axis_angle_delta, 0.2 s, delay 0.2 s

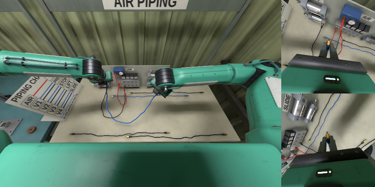R 487 -113 230, 38 -9 -92, -68 -70 -22, 13. L 548 221 256, 49 9 -87, 19 -98 0, 13. Base. Head 0 53. Camera 130 1 691, 60 0 -80, 0 -100 0

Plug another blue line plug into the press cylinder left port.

right position: 4.3 9.5 -2.6; rotation: -0.10 -0.20 0.97 17.5; gripper: 0.0
left position: 0.5 7.8 -1.8; rotation: 0.01 0.02 -1.00 4.3; gripper: 0.0
base: 0.0 0.0 0.0
